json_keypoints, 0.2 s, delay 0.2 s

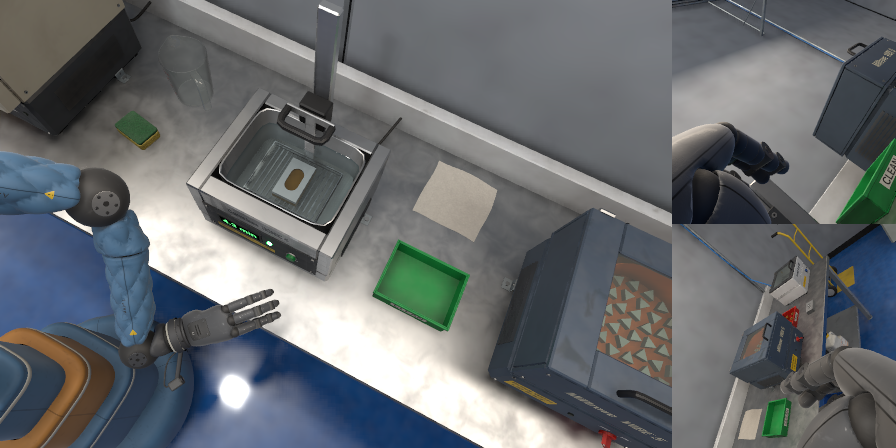R 461 -114 670, -22 95 -21, 93 13 -35, 96, tips 17 -13 122, 29 106 124, 6 107 125, -18 107 121. L 480 400 113, 42 72 -55, -55 -27 -79, 96, tips 17 13 122, 29 -102 125, 6 -107 125, -18 -107 121. Camera 629 304 969, -10 38 -92, 89 45 8
{"right": {"points": [486.6, -228.4, 694.9, 406.9, -121.7, 690.4, 514.3, -106.3, 649.4], "thumb": [16.8, -12.7, 121.9], "index": [29.1, 105.9, 123.5], "middle": [5.6, 107.0, 124.6], "ring": [-18.0, 106.8, 121.1]}, "left": {"points": [429.2, 313.1, 178.2, 448.0, 383.8, 66.8, 511.9, 415.7, 158.2], "thumb": [16.6, 12.8, 121.8], "index": [28.6, -101.8, 124.9], "middle": [5.6, -107.2, 124.7], "ring": [-18.0, -107.0, 121.2]}}

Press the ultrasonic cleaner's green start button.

{"right": {"points": [486.7, -228.3, 694.9, 407.0, -121.6, 690.4, 514.4, -106.2, 649.4]}, "left": {"points": [429.5, 314.0, 177.1, 448.3, 384.7, 65.7, 512.2, 416.6, 157.1], "thumb": [16.7, 12.7, 122.1], "index": [29.1, -105.6, 123.9], "middle": [5.6, -106.5, 124.6], "ring": [-18.1, -106.5, 121.2]}}
